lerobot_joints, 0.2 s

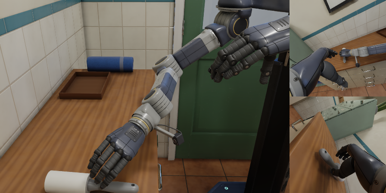R joints 21 60 -71 60 4 -28 22, 763 -107 49, 65 -20 -73, 69 57 45, 46, tips 15 16 124, 21 77 125, 4 77 125, -12 78 122, -28 80 109. L joints 24 74 -30 90 66 -94 15, 542 72 300, 5 -33 -94, -82 53 -23, 96, tips 15 12 123, 21 -106 124, 4 -106 125, -13 -107 122, -28 -104 102. Torso joints 568. Camera 1016 293 487, -62 -65 -44, -73 69 0
{"right_j1.pos": 21.4, "right_j2.pos": 59.7, "right_j3.pos": -71.2, "right_j4.pos": 59.8, "right_j5.pos": 4.3, "right_j6.pos": -27.9, "right_j7.pos": 21.9, "right_grip.pos": 48, "right_thumb_x.pos": 14.7, "right_thumb_y.pos": 16.4, "right_thumb_z.pos": 124.4, "right_index_x.pos": 21.0, "right_index_y.pos": 76.9, "right_index_z.pos": 125.2, "right_middle_x.pos": 4.3, "right_middle_y.pos": 77.2, "right_middle_z.pos": 124.8, "right_ring_x.pos": -12.4, "right_ring_y.pos": 77.8, "right_ring_z.pos": 121.6, "right_little_x.pos": -27.8, "right_little_y.pos": 80.0, "right_little_z.pos": 108.8, "left_j1.pos": 23.5, "left_j2.pos": 74.5, "left_j3.pos": -30.5, "left_j4.pos": 90.3, "left_j5.pos": 65.6, "left_j6.pos": -93.9, "left_j7.pos": 14.8, "left_grip.pos": 100, "left_thumb_x.pos": 15.0, "left_thumb_y.pos": 11.9, "left_thumb_z.pos": 123.1, "left_index_x.pos": 21.1, "left_index_y.pos": -105.6, "left_index_z.pos": 124.2, "left_middle_x.pos": 4.0, "left_middle_y.pos": -106.2, "left_middle_z.pos": 125.3, "left_ring_x.pos": -12.6, "left_ring_y.pos": -106.9, "left_ring_z.pos": 121.5, "left_little_x.pos": -28.1, "left_little_y.pos": -104.4, "left_little_z.pos": 102.2, "t1.pos": 568.4}

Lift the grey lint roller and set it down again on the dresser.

{"right_j1.pos": 23.5, "right_j2.pos": 61.2, "right_j3.pos": -71.6, "right_j4.pos": 66.0, "right_j5.pos": 7.4, "right_j6.pos": -33.1, "right_j7.pos": 20.1, "right_grip.pos": 47, "right_thumb_x.pos": 14.6, "right_thumb_y.pos": 16.6, "right_thumb_z.pos": 124.4, "right_index_x.pos": 21.0, "right_index_y.pos": 77.1, "right_index_z.pos": 125.3, "right_middle_x.pos": 4.4, "right_middle_y.pos": 76.6, "right_middle_z.pos": 124.7, "right_ring_x.pos": -12.3, "right_ring_y.pos": 78.0, "right_ring_z.pos": 121.5, "right_little_x.pos": -27.7, "right_little_y.pos": 80.1, "right_little_z.pos": 108.8, "left_j1.pos": 23.5, "left_j2.pos": 74.5, "left_j3.pos": -30.5, "left_j4.pos": 90.3, "left_j5.pos": 65.6, "left_j6.pos": -93.9, "left_j7.pos": 14.8, "left_grip.pos": 100, "left_thumb_x.pos": 15.0, "left_thumb_y.pos": 11.9, "left_thumb_z.pos": 123.1, "left_index_x.pos": 21.1, "left_index_y.pos": -105.6, "left_index_z.pos": 124.2, "left_middle_x.pos": 4.0, "left_middle_y.pos": -106.2, "left_middle_z.pos": 125.3, "left_ring_x.pos": -12.6, "left_ring_y.pos": -106.9, "left_ring_z.pos": 121.5, "left_little_x.pos": -28.1, "left_little_y.pos": -104.4, "left_little_z.pos": 102.2, "t1.pos": 568.4}
